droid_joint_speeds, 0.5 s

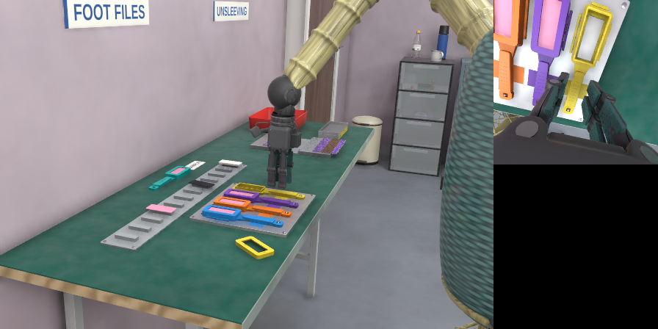R joints 140 29 16 120 -60 -39 41, 636 -259 57, 1 0 -100, 10 -99 0, 34. Torso joints 534. Camera 108 985 503, 43 -85 -29, -89 -46 3

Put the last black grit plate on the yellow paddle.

[-0.24, -0.07, 0.25, -0.52, 0.22, -0.27, -0.15, 0.64, 0.001]
